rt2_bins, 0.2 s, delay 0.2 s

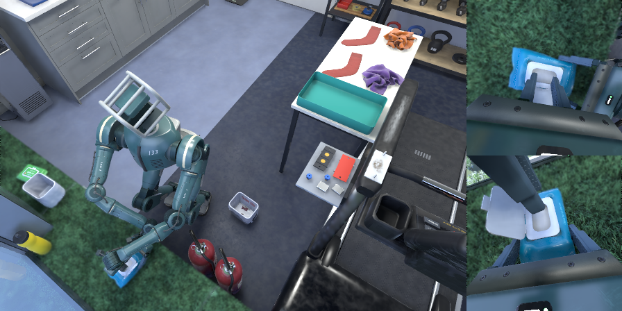R 525 34 541, 73 -27 -63, -34 -94 0, 93. L 565 18 602, -9 -22 -97, -94 35 1, 29. Base. Camera 671 643 1990, -52 -18 -83, -31 95 -2

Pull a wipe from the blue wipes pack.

0 128 128 128 128 128 128 57 128 128 116 125 129 128 181 128 128 128
